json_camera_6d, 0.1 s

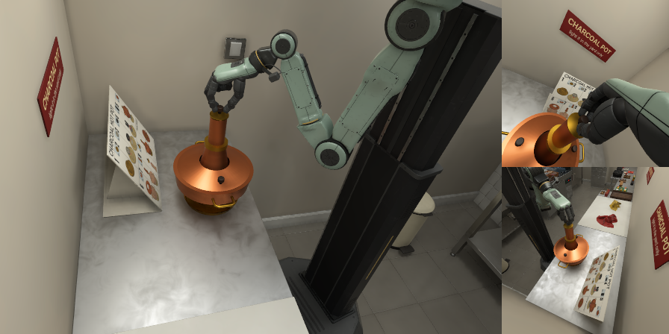R -90 -184 1075, -27 74 62, -96 -23 -15, 13, tips 19 41 148, 30 73 149, 8 72 149, -14 52 67. Camera 942, 14 -76 -63
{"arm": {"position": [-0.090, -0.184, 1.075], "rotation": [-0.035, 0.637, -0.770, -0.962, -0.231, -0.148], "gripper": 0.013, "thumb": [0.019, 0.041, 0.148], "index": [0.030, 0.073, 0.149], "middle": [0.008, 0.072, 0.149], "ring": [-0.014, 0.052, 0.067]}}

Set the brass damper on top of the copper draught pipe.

{"arm": {"position": [-0.091, -0.181, 1.077], "rotation": [-0.035, 0.637, -0.770, -0.961, -0.232, -0.148], "gripper": 0.000, "thumb": [0.021, 0.051, 0.145], "index": [0.030, 0.068, 0.147], "middle": [0.008, 0.069, 0.147], "ring": [-0.014, 0.052, 0.067]}}
